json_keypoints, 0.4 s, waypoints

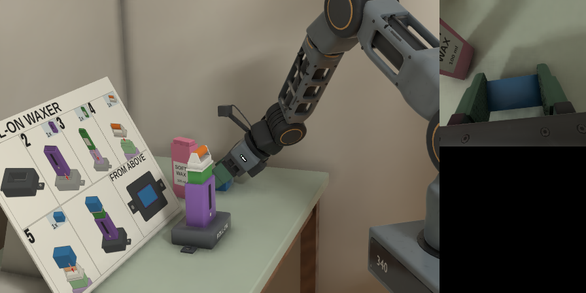R 311 -552 31, 65 -41 -64, -53 -85 1, 56. Base. Camera 667 886 569, -23 -92 -31, -97 25 -3
{"arm": {"points": [232.8, -503.1, 107.3, 331.0, -520.0, 30.2, 290.7, -584.9, 31.1]}, "base": [0.0, 0.0, 0.000]}

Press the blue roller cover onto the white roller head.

{"arm": {"points": [231.1, -494.4, 136.4, 326.7, -515.5, 59.5, 291.6, -572.1, 60.2]}}
